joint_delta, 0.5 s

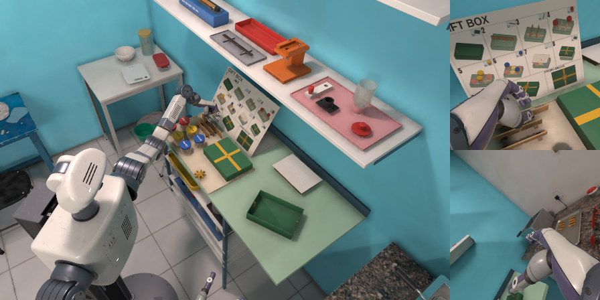R joints 9 16 -14 141 12 -49 98, 500 -82 269, 50 87 3, 86 -50 8, 96, tips 15 -12 123, 21 106 124, 4 106 125, -13 107 122, -28 104 102. L joints -15 54 83 64 61 -88 -12, 237 810 91, 34 -30 -89, -68 -73 -1, 13, tips 15 -33 124, 23 -61 125, 7 -61 125, -10 -40 66, -21 -39 60. Torso joints 730. Camera 562 -422 1248, -14 66 -74, 98 22 1

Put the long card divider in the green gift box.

R500499500500499500500500 L484534501397485542410501t500500500i500500500m500500500r500500500l500500500
